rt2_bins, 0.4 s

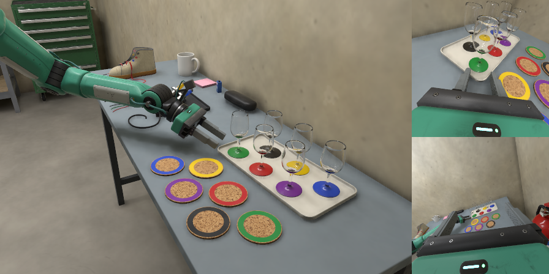R 517 -15 391, 45 89 -7, 86 -46 -23, 110. L 515 593 36, 90 7 -44, 8 -100 1, 44. Camera 866 -92 468, -43 76 -48, 87 49 -1

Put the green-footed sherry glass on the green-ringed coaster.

0 128 128 128 128 128 128 0 137 131 127 128 128 128 152
